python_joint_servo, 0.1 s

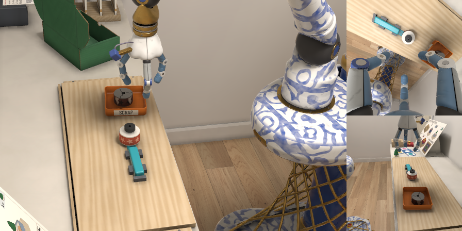R joints -24 32 -53 99 28 64 68, 498 -125 206, 0 0 -100, -28 -96 0, 70, tips 0 -43 147, 38 21 147, -37 22 147. Torso joints 537. Base. Camera 1024 992 1019, -39 -70 -59, -89 45 5
arm.servo_j([-0.413, 0.550, -0.933, 1.733, 0.489, 1.110, 1.183])
arm.gripper.move(0.070)
arm.move_thumb(0.000, -0.043, 0.147)
arm.move_index(0.038, 0.021, 0.147)
arm.move_middle(-0.037, 0.022, 0.147)
torso.move(0.537)
base.move(0.000, 0.000, 0.000)

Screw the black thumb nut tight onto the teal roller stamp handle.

finish()
